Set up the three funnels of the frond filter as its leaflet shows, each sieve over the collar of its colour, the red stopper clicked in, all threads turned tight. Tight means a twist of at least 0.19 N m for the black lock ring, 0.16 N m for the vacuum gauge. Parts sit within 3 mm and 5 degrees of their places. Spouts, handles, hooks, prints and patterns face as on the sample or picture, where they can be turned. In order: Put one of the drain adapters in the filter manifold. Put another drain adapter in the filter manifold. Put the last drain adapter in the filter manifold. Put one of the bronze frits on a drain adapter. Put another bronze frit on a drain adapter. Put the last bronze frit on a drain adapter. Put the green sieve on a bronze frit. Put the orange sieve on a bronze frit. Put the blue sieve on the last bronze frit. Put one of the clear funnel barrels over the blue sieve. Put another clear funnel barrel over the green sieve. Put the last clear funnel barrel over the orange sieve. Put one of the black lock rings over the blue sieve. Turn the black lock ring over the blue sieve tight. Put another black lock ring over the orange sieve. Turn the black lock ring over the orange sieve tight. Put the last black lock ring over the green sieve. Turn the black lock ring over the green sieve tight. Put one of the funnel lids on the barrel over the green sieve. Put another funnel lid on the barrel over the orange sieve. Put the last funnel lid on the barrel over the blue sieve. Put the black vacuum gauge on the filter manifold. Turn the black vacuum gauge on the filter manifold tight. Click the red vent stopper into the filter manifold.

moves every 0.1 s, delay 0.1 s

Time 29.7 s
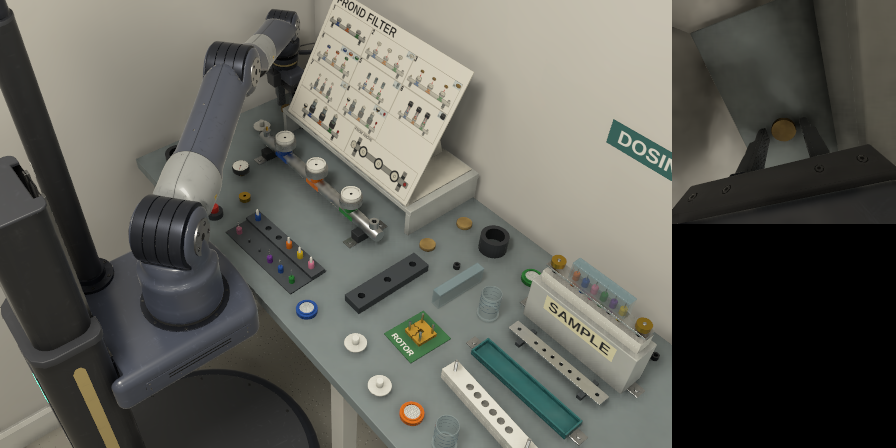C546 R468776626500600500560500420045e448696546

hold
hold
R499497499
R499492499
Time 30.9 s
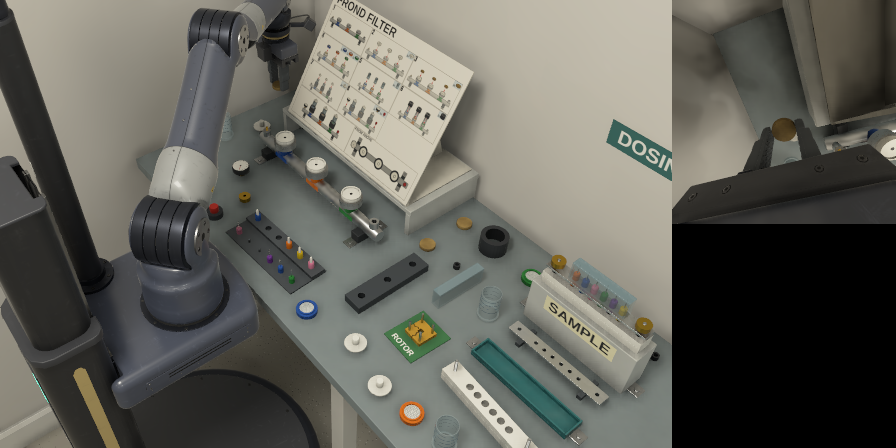C546 R462751612500600500560500420033e443664530

R496493442
R508494442
R516495445
R520498450
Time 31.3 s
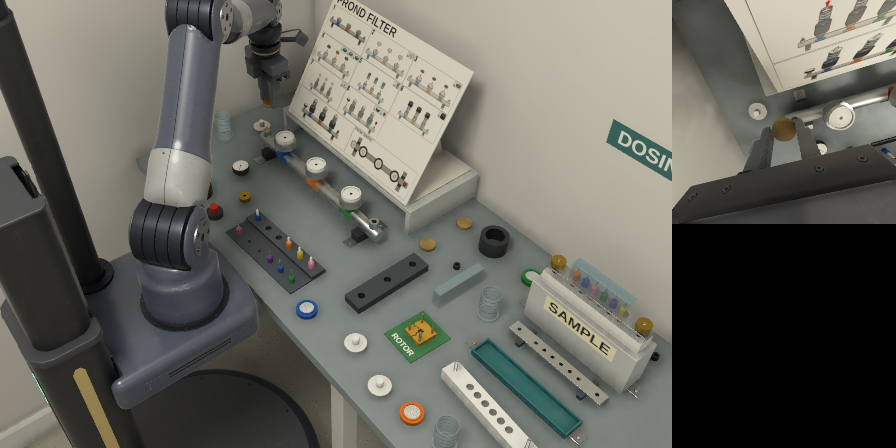C546 R461748591500600501560500420033e442651517

R520501457
R514505472
R507507484
R503505493
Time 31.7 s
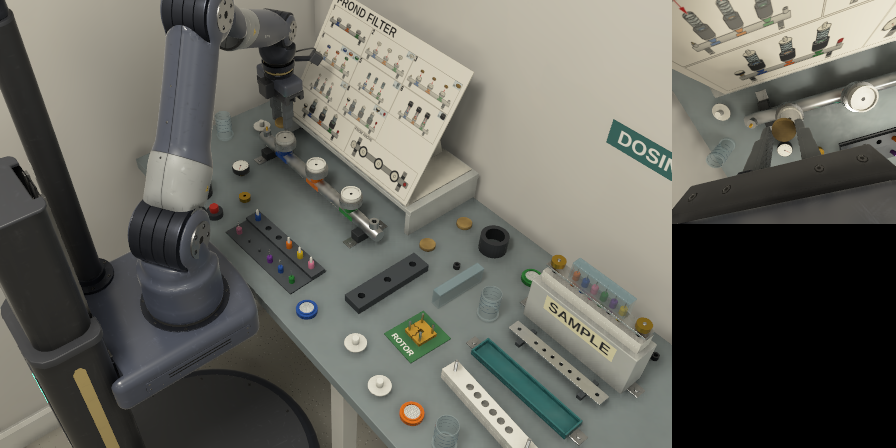C546 R469749572500600500560500420033e444644506

hold
hold
hold
R499505500
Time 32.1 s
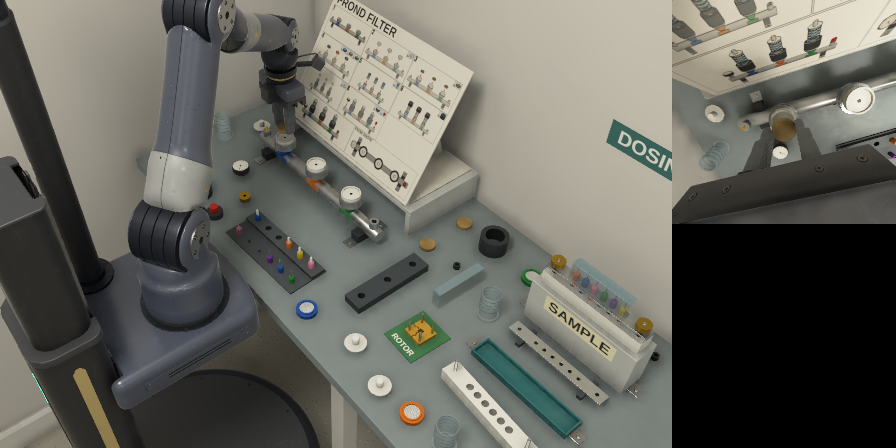C546 R469750571500600500560500420033e444644506

R499511500
R499512499
R500509499
R500506499
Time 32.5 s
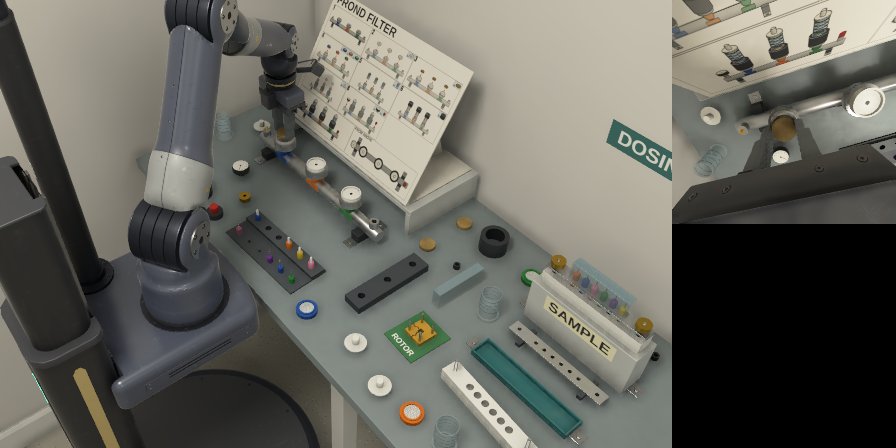C546 R469754572500600500560500420033e445645508

R500504499
hold
hold
R500499499500500500513
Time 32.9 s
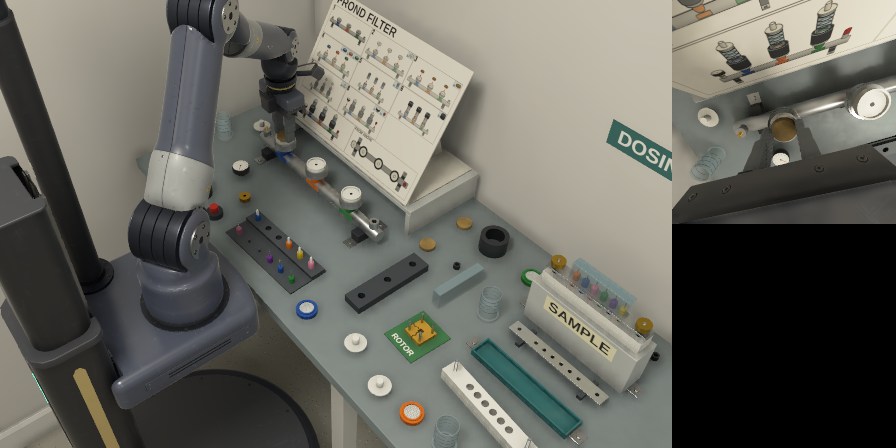C546 R469756572500600500560500420033e445646509

hold
hold
hold
R500498499
R501492499
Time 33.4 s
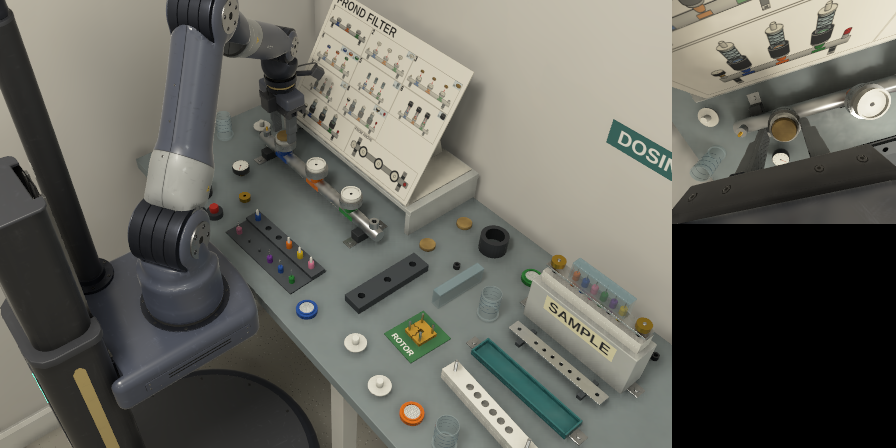C546 R469756572500600500560500420046e445646509

R502484497500499500500
R509472491500496500500
R517464483500493500500
R528468472500491500500
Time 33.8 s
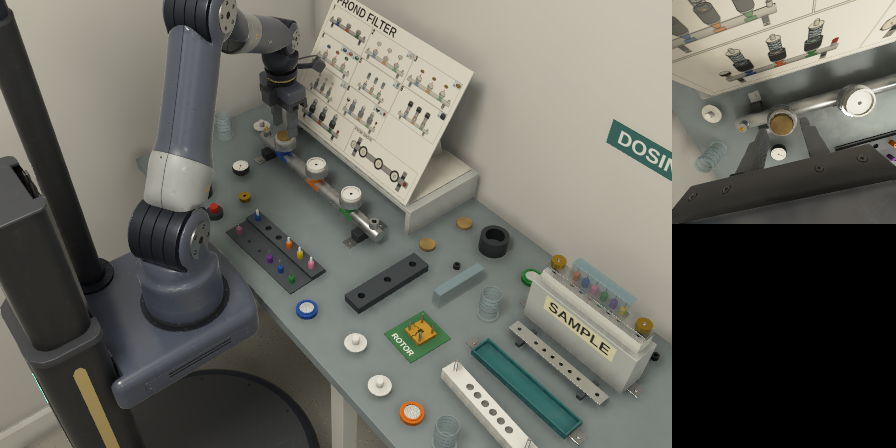C546 R472747569500600500563500422046e444642502

R537477463500490500500
R543486458500488500500
R544492457500486500500
R545497456499485500500
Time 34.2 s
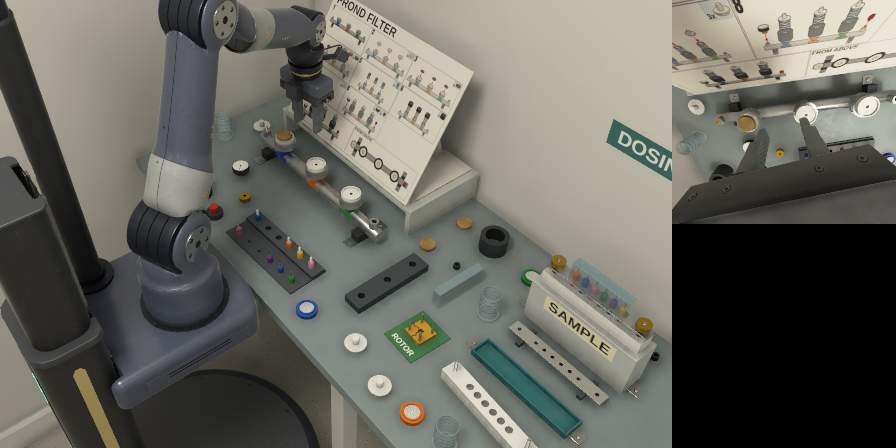C546 R488738553500600500575500434046e448638491

R546499456499484500500
R544500457500483500500
R545500457500482500500
R547501458500481500500
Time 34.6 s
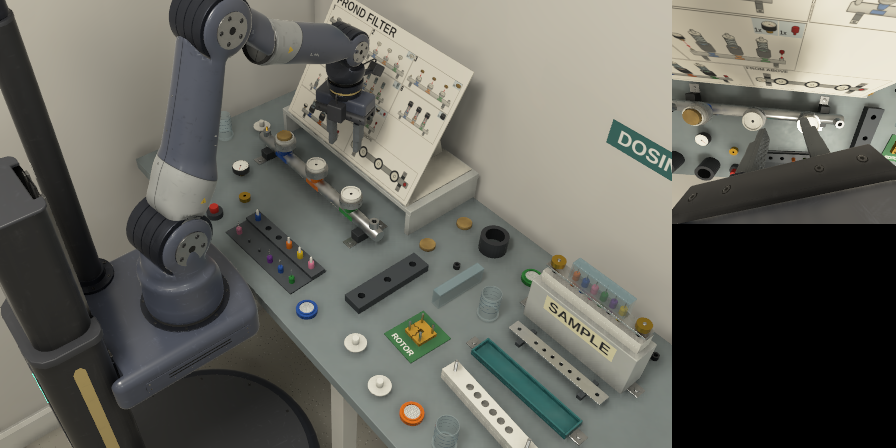C546 R504738537499600500587501451046e452637486

R549501461499481499500
R552501465499481499500
R553501471500481500500
R557501481500482500500
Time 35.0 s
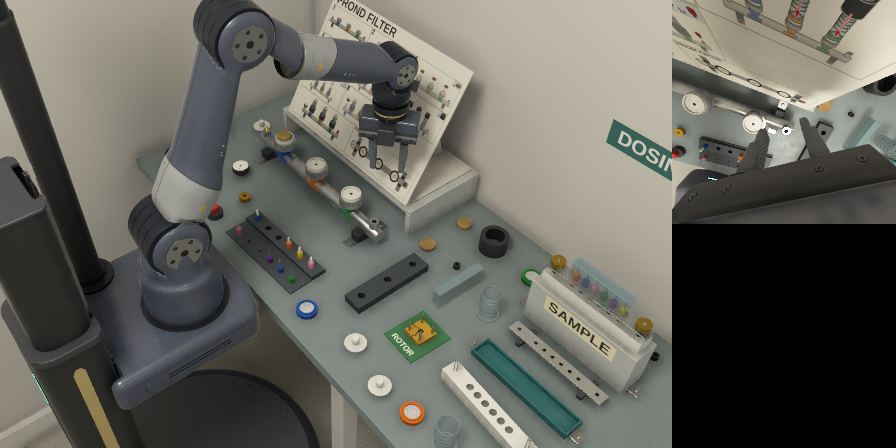C546 R526738520500600500598500478046e462640482

R559501491500482499500
R558507503500483499500
R554516511500484499500
R543533513499484499500
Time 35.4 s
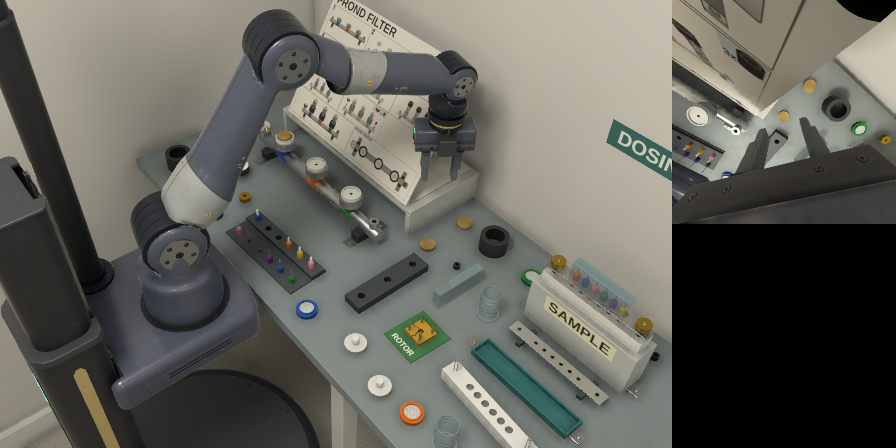C546 R551739515499600501600501505046e479650483

R531547511500485499500
R518552507500487500500
R509549504500489499500
R502536502500491499500
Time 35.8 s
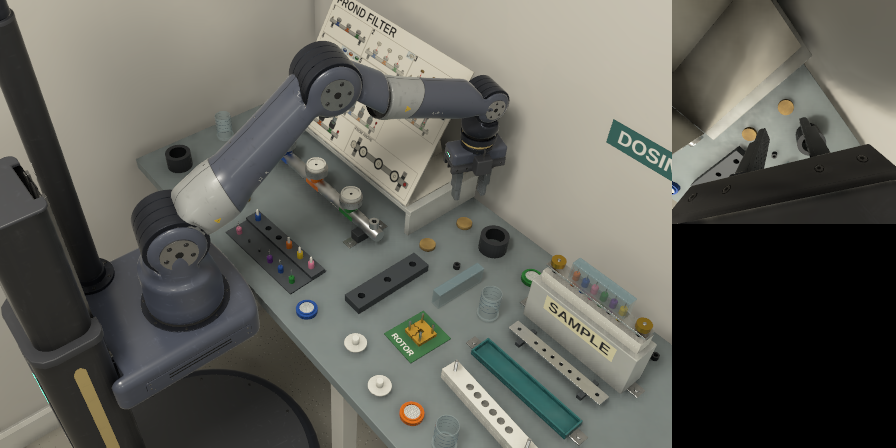C546 R566757519499600500596501527046e494666489

R500522501501493500500
R499509500501496500500
hold
R499499500
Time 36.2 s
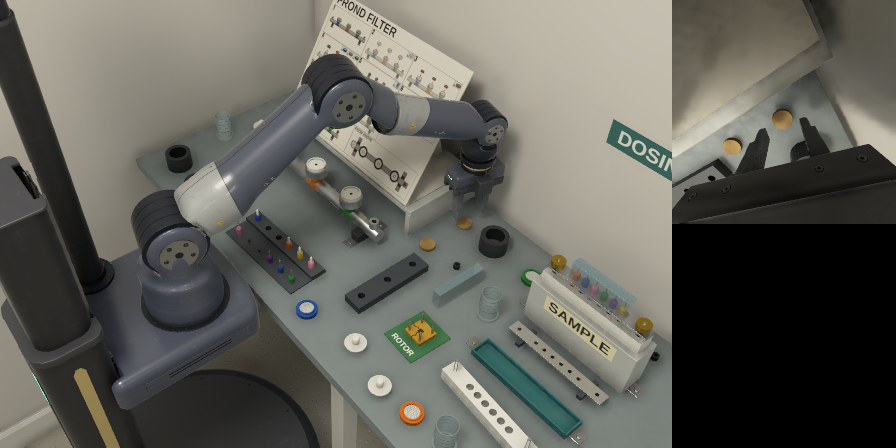C546 R567768519499600500593501537046e497672490

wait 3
R499499500
R498499500
hold
hold
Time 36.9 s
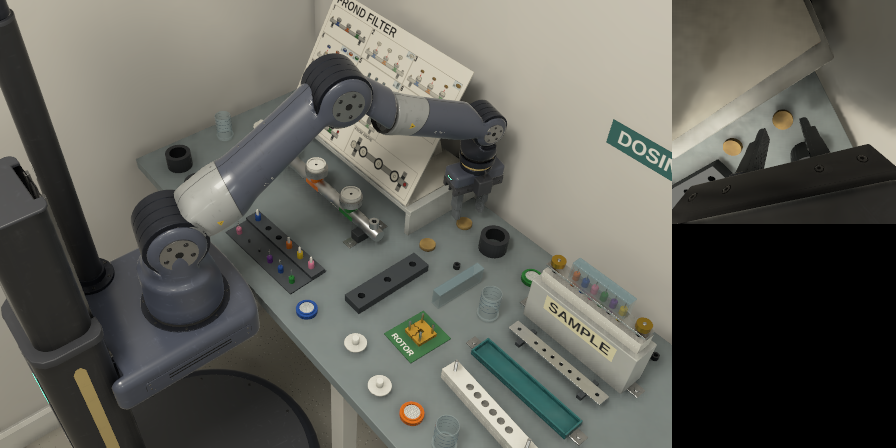C546 R566768519499600500593500537046e497671490

hold
R499506500
R499512500
R499515500
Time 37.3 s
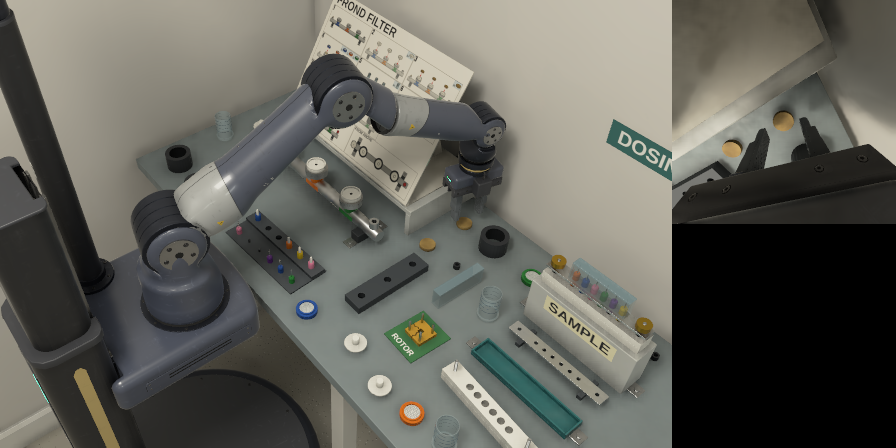C546 R566771520499600500593501537046e498673491

R499514500
R499510500
R499506500
R499502499
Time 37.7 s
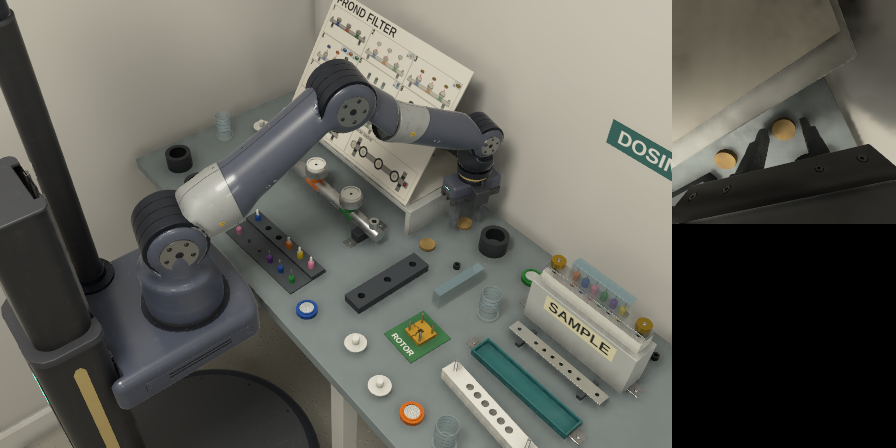C546 R566776520499600500593500537046e499675491

hold
hold
hold
R500499500500500499485
hold
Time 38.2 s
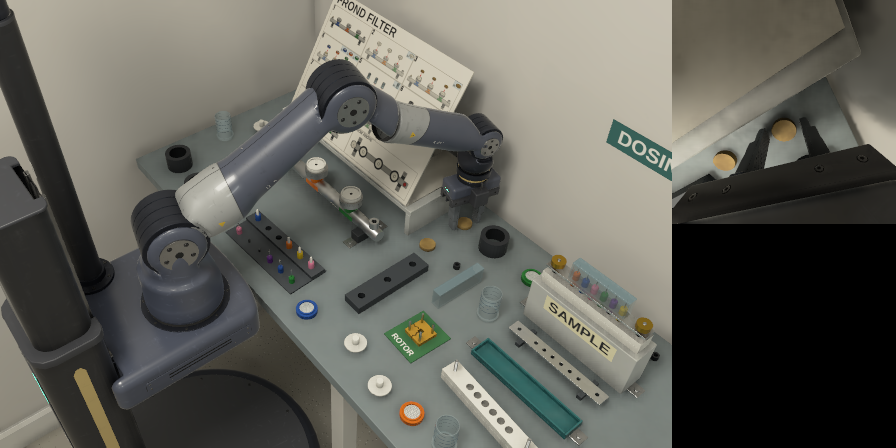C546 R566776520500600500593500537044e499675491

hold
hold
R499495499
R499489499500501500500
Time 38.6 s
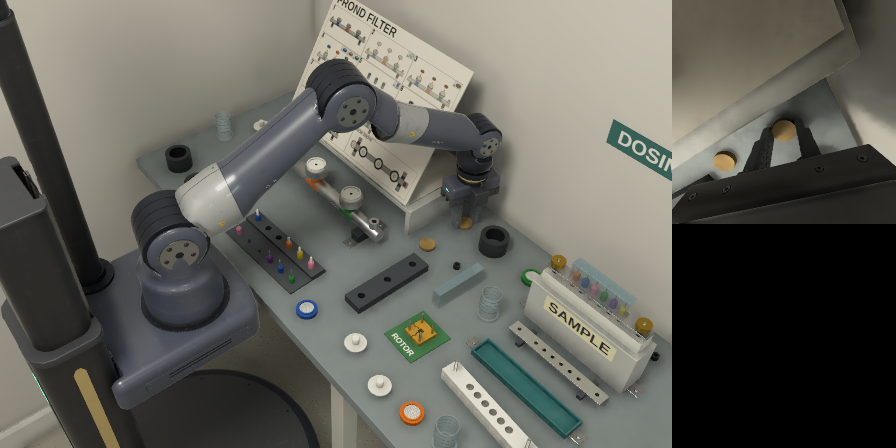C546 R566776520500600500593500537033e499674491

R499476499500504500500
R498460499500507500500
R495448498500510500500
R491442496500513500500
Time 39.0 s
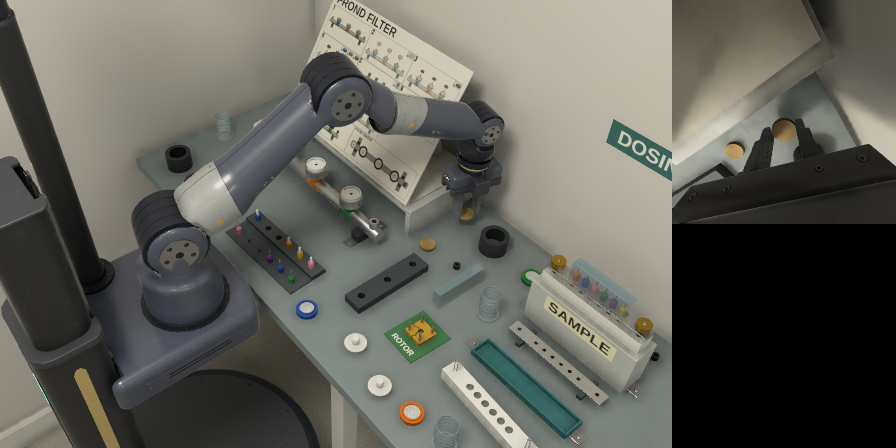C546 R565763519500600500595500530033e494667489

R483443493500516500500
R473448488500517500500
R461463484500519500500
R450481482500520500500
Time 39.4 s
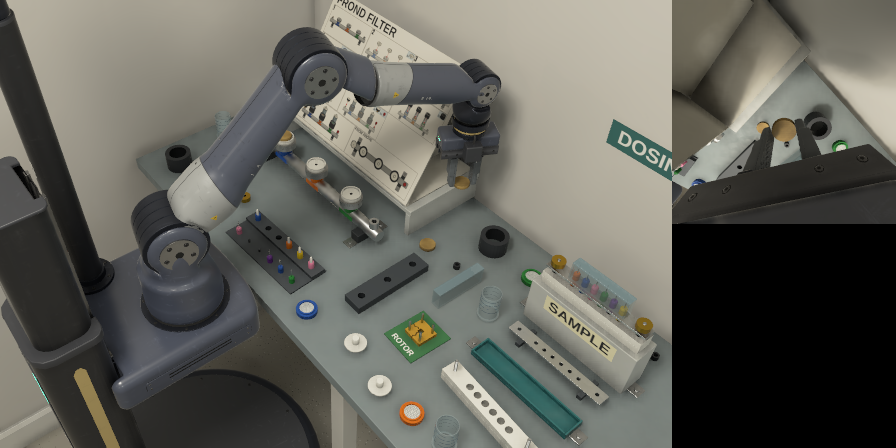C546 R556740516501600500600499506033e480651484

R443496490500521501500
R440503502500522501500
R442506514500522500500
R444507524500522500500
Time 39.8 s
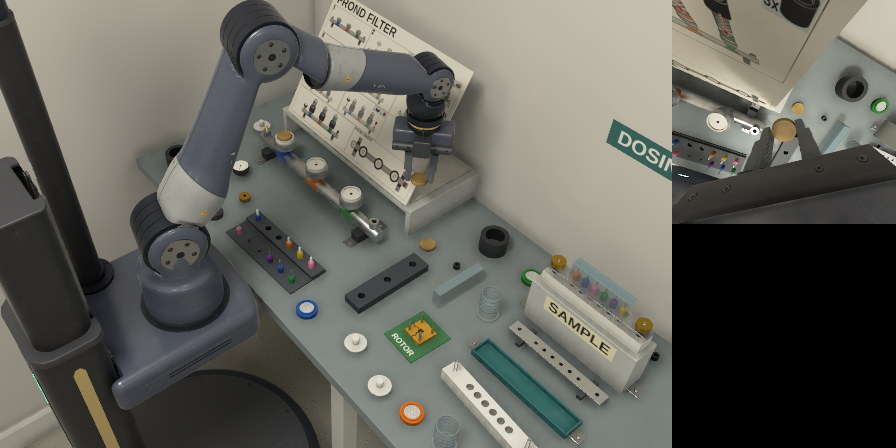C546 R532739514500600500596500473033e463640481

R447508531500521500500
R451508534500521500500
R452508537501520501500
R453509538501518501500
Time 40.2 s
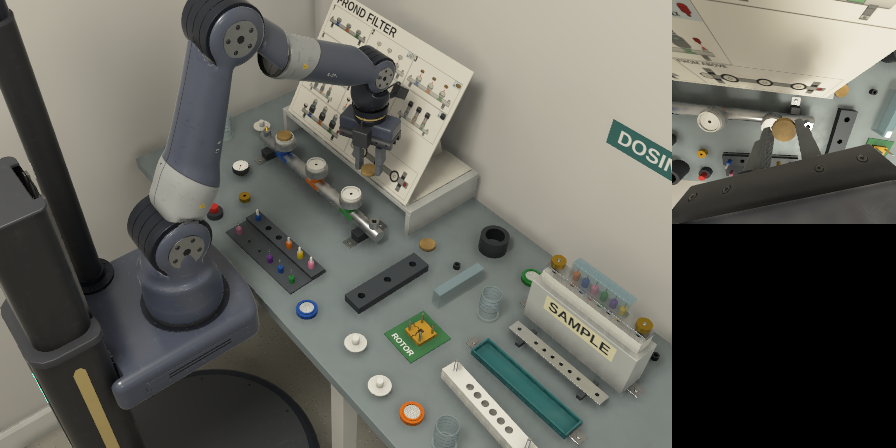C546 R512742526501600500585499447033e455637483

R455511537500517500500
R460512533500515500500
R468512527501513500500
R481511517501511501500
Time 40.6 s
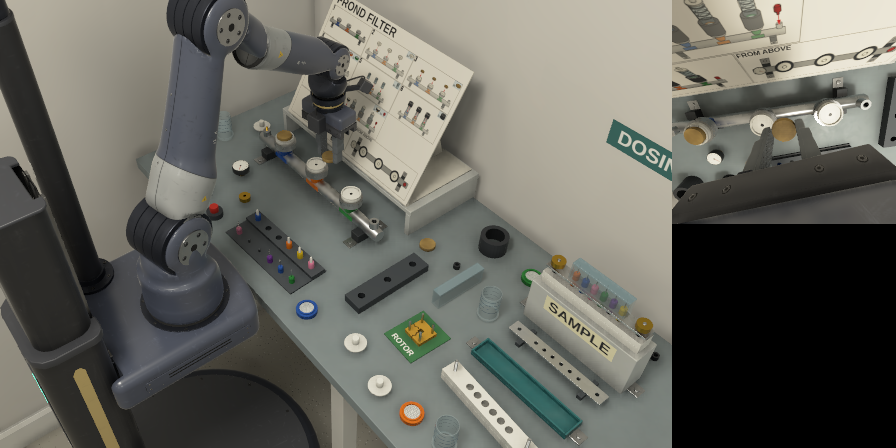C546 R492747542501600499569499427033e450638490

R491508508501507501500
R497503503501503500500
hold
hold
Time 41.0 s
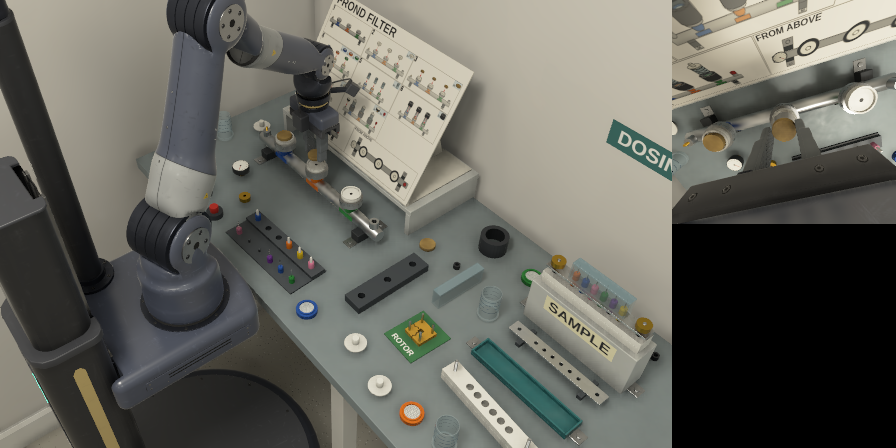C546 R487751548501600500560500420033e449639494

hold
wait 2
R501500498
hold
R501499499
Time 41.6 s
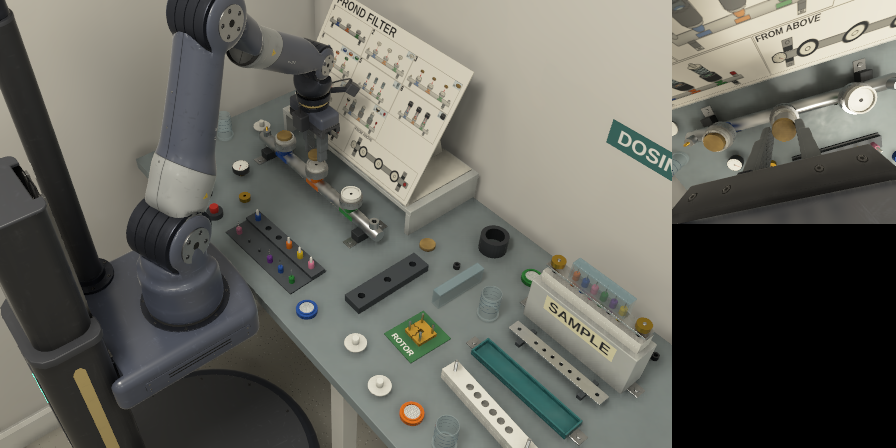C546 R487751547501600500560500420033e449639493

hold
hold
R500505499
R499511499
R499512499
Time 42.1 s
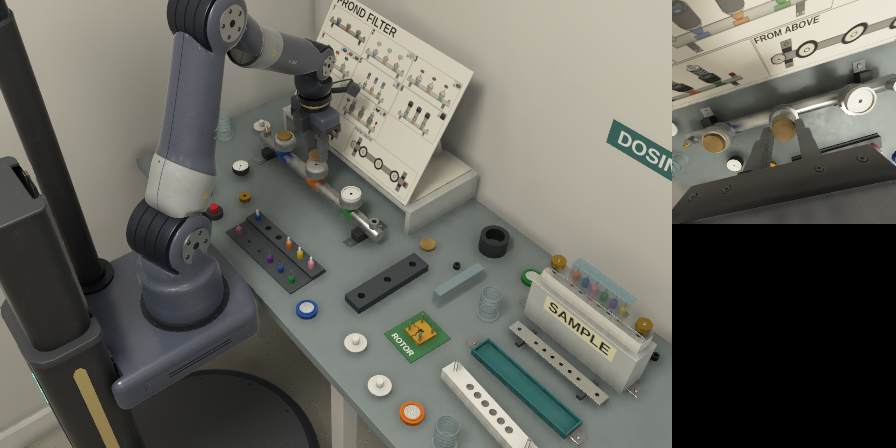C546 R487751547501600500560500420033e450639494

R500510500
R500506500
R500503499
hold
